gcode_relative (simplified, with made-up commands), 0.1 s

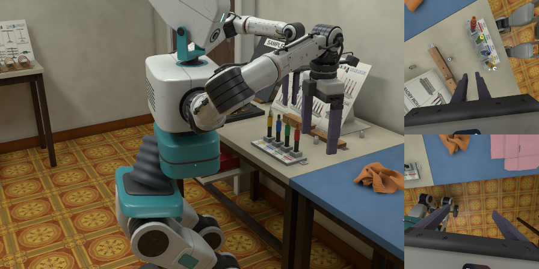R 306 -405 243, 0 0 -100, 0 -100 0, 128. L 463 115 160, -1 0 -100, -100 5 1, 23. Base. Camera -241 -1393 718, 22 90 -39, 97 -24 -2

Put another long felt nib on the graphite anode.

T2 G91 G1 X17.7 Y2.8 Z-11.2 A0.4 B0.1 C3.3 S23.4
